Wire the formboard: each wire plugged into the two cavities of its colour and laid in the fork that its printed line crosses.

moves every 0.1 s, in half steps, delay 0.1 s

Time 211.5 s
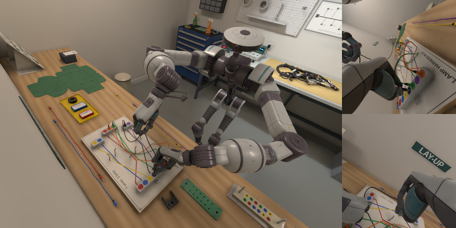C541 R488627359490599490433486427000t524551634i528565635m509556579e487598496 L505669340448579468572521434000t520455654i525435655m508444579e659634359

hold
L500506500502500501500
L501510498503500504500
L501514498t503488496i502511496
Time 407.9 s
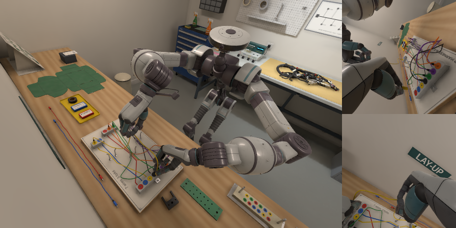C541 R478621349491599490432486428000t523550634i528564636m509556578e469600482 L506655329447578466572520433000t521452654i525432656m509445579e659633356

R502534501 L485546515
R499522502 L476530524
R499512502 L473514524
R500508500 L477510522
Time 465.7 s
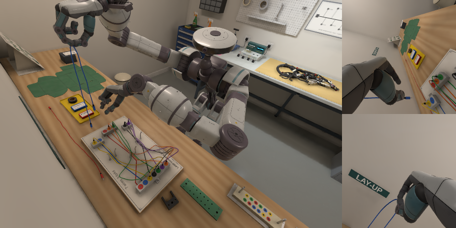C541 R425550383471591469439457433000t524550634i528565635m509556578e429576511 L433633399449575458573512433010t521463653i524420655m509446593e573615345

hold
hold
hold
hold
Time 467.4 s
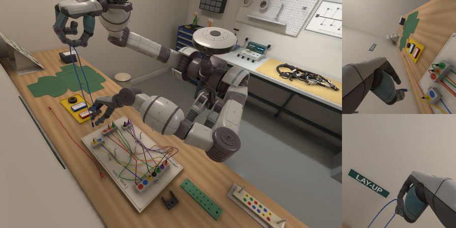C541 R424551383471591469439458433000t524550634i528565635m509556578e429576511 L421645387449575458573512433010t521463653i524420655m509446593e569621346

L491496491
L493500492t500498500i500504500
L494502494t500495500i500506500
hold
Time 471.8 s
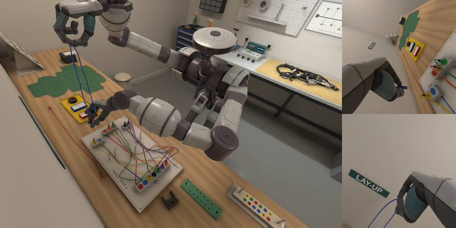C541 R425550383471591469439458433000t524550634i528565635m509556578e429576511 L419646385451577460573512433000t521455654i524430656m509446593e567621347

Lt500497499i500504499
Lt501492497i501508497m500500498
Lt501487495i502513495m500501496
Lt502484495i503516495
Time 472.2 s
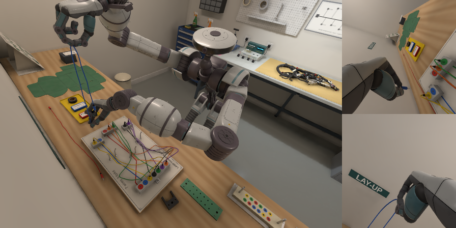C541 R425550383471591469439458433000t524550634i528565635m509556578e429576511 L419646385451577460573512433000t521454653i524432655m509446591e567621347

Lt502484495i503516495m500500496
Li503516494m500500496
Lt502484495m500500496
Lt502483495i502516494m500500496
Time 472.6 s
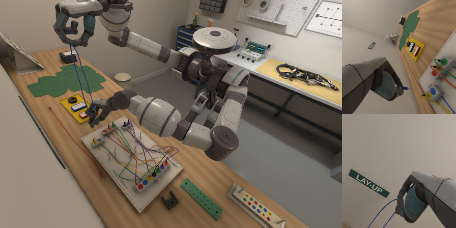C541 R425550383471591469439458433000t524550634i528565635m509556578e429576511 L419646385451577460573512433000t521453653i525433655m509446586e567621347

Lm500500496
Lm500500496
Li503517494m500500496
R500504500 L502502501502500501500
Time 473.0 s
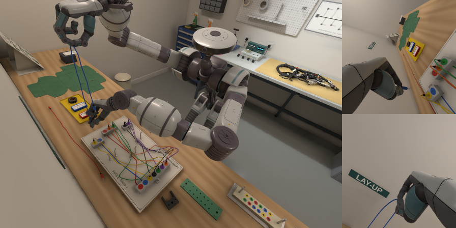C541 R425550383471591469439458433000t524550634i528565635m509556578e429576511 L419646385451577460573512433000t520453653i525432656m509446581e567621347

R502518501 L507514499504500502500t503483494m500499498
R504538500 L516528500507500504500
R504564500 L521550500510500507500
R507582499 L523564499510500507500
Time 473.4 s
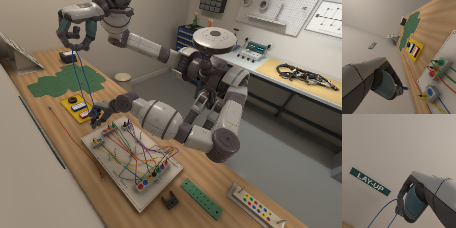C541 R426558384471590469439457433000t524550634i528565635m509556578e428580513 L422651385448578464573517433000t520452653i525432656m509445579e571626346

R507588499 L516570500506500506500e528548494
R506580501 L509562500504500502500
R506562501 L504546502
R504542502 L501532503
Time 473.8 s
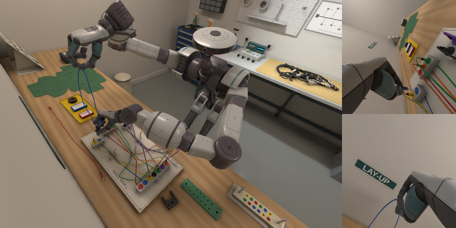C541 R427574384471590469439457433000t524550634i528565635m509556578e425588517 L424664385447578466572521434000t520452653i525432656m509445579e576635345

R503518499 L500512500
R503506499
L500500500
hold
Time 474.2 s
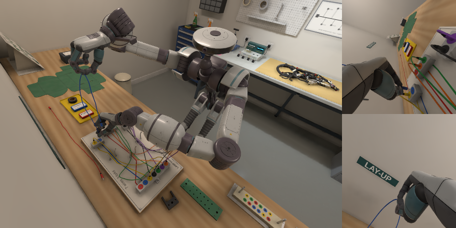C541 R427577384471591469439457433000t524550634i528565635m509556578e425589517 L424665385447578466572521434000t520452653i525432656m509445579e576636345

hold
L500500500
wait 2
L505504498
L509508496
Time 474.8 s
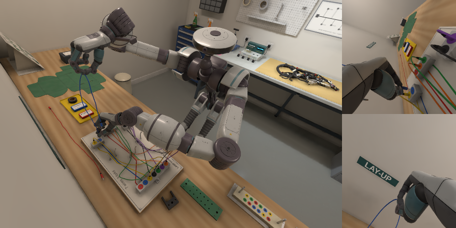C541 R427577384471591469439458433000t524550634i528565635m509556578e425589517 L424666385447578466572521434000t520452653i525432656m509445579e576636345

L506510497
L497508496
L492506498
L491504500
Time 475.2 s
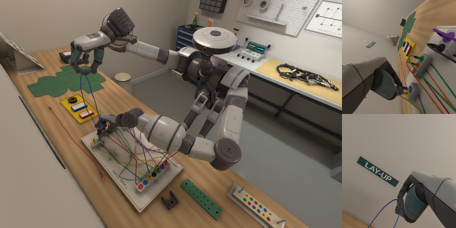C541 R427577384471591469439458433000t524550634i528565635m509556578e425589517 L424668384447578466572521434000t520452653i525432656m509445579e576637345

L491504500
L494504499
L498504499
L503504499
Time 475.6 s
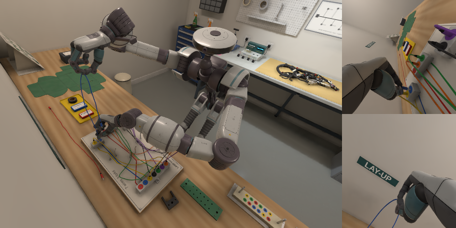C541 R427577384471591469439458433000t524550634i528565635m509556578e425589517 L423668384447578466572521434000t520452653i525432656m509445579e575638346

L503504499
L503504499
hold
hold
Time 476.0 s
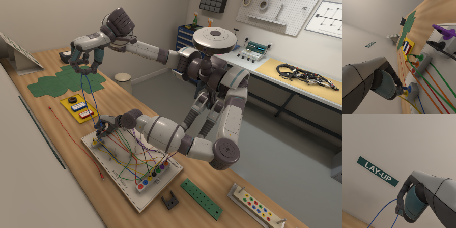C541 R427577384471591469439458433000t524550634i528565635m509556578e425589517 L424669384447578466572521434000t520452653i525432656m509445579e576638346

hold
hold
hold
hold
L501506498501500503500t503482494i503519493m500499500
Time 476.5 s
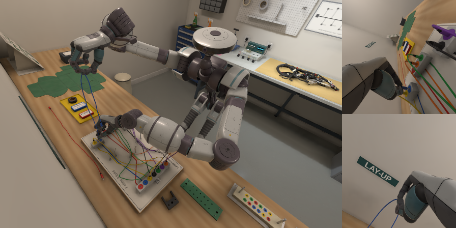C541 R427577384471591469439458433000t524550634i528565635m509556578e425589517 L424669384447578466572521434000t520452653i525432656m509445579e576638346

L501510498503500504500
L501514498503500504500
L501518498504500502500
L500520496504500502500
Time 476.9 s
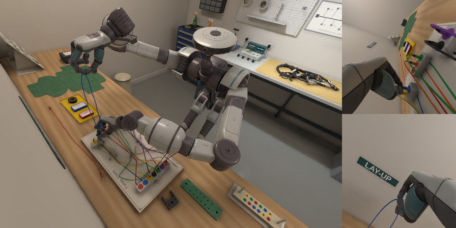C541 R428576384471591469439458433000t524550634i528565635m509556578e425589517 L424670384445577468571524434000t520451653i526431656m509444579e577641346

L500522496504500502500
L500524496504500502500
L500526496
L501526494
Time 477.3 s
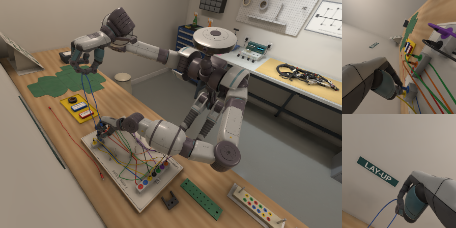C541 R428576384471591469439457433000t524550634i528565635m509556578e425589517 L424671384442576470571527435000t518451653i526431656m509444579e579643346

hold
hold
hold
hold
L500512496
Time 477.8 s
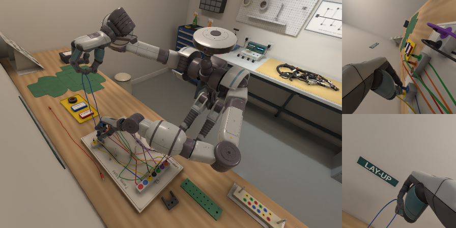C541 R428576384471591469439457433000t524550634i528565635m509556578e425589517 L424671384442576470571528435000t518450653i526431656m509444579e579643346

L501502494
L501500494
L503502495500500500500
L505508496
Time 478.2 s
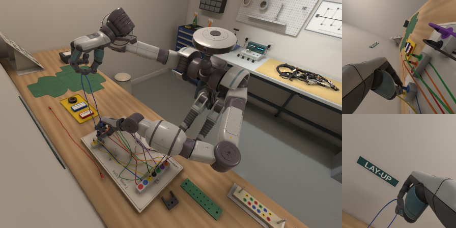C541 R427577384471591469439458433000t524550634i528565635m509556578e425589517 L424671384443576470571527435000t520451653i527431656m509444579e579643345

L504514497e505502498
L504520497e502506501
L502524496e504508500
L503524495e502508501
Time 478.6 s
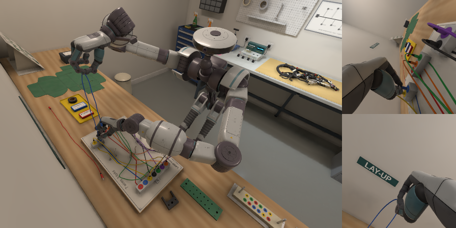C541 R428576384471590469439457433000t524550634i528565635m509556578e425589517 L424671384442576470570528435000t519450653i526430656m509444579e579643345

Le502506501
hold
hold
hold
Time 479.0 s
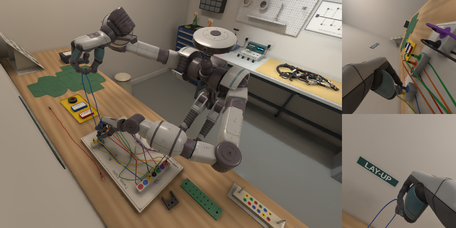C541 R428576384471590469439457433000t524550634i528565635m509556578e425589517 L424671384442575470570529435000t518450653i526430656m509444579e580643345

hold
L498512495
L498502495
L498502495
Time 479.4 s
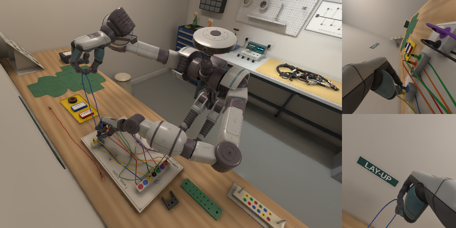C541 R428576384471591469439457433000t524550634i528565635m509556578e425589517 L424671384442576470570528435000t519450653i526430656m509444579e579643345

L498504495
L500508496500498500500
L502514496
L502518496500500500500
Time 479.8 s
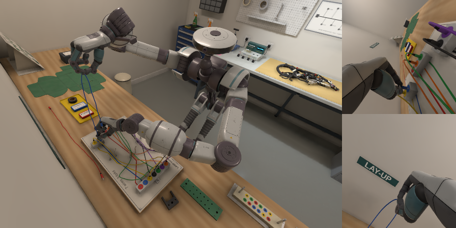C541 R427576384471591469439458433000t524550634i528565635m509556578e425589517 L424671383442576470571529435000t519450653i527430656m509444579e579643345

L500522496
L500526496501500498500
L500528496
L498528495501500498500
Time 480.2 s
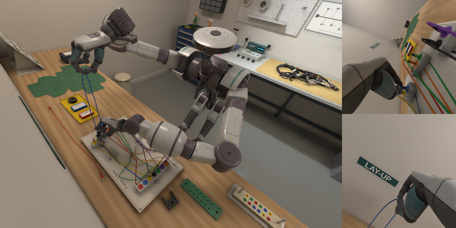C541 R428576384471590469439457433000t524550634i528565635m509556578e425589517 L424672384441575471570530435000t518450653i526430656m509444579e580644346

hold
hold
hold
L499512493
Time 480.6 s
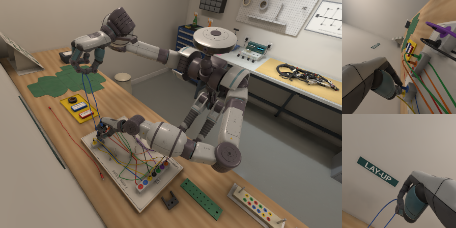C541 R428576384471590469439457433000t524550634i528565635m509556578e425589517 L424672384440575471570530435000t518449652i526430656m509444579e580645346

L499500493
L498500495
hold
L501506498
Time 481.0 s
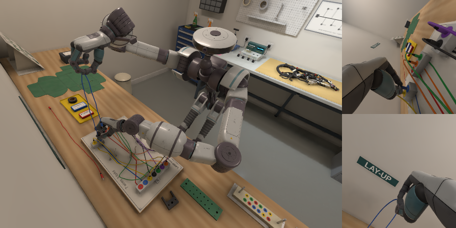C541 R427577384471591469439458433000t524550634i528565635m509556578e425589517 L424671383441576471570530435000t519450653i527430656m509444579e580644345

L501512498e500500500
L501516498e503502499
L500520496e502506501
L500526496e504510502
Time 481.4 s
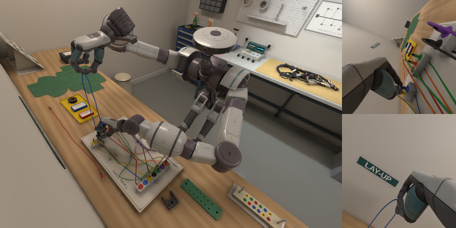C541 R428576384471591469439457433000t524550634i528565635m509556578e425589517 L424672384441575471570530435000t518450653i526430656m509444579e580644345

L500528496e504510502
L500528496501498498500e502510501
hold
hold
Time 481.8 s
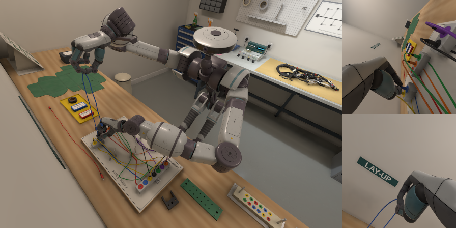C541 R428576384471590469439457433000t524550634i528565635m509556578e425589517 L424672384440575471570531436000t517449652i526430656m509444579e580645345

hold
hold
hold
L498512495
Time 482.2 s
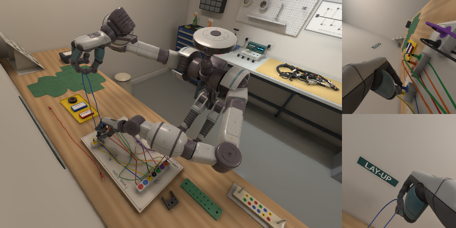C541 R428576384471590469439457433000t524550634i528565635m509556578e425589517 L424672384440575471570531436000t517449652i526430656m509444579e580645345

L498502495
L498500495
L500502496
L502508496
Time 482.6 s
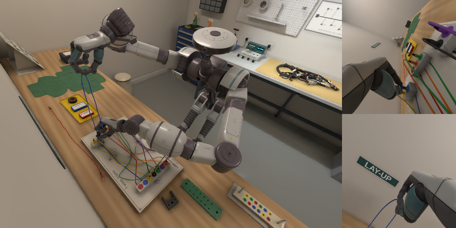C541 R427577384471591469439458433000t524550634i528565635m509556578e425589517 L424671383441576471570530436000t519450653i527430656m509444579e580644345

L502514496
L502518496
L500522496
L500528496
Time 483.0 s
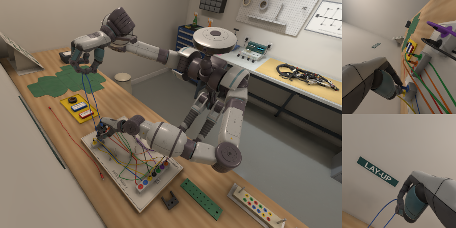C541 R428576384471590469439457433000t524550634i528565635m509556578e425589517 L424672384440575471570531436000t518449652i526430656m509444579e580645345

L500530496
L500530496499500497500
hold
hold
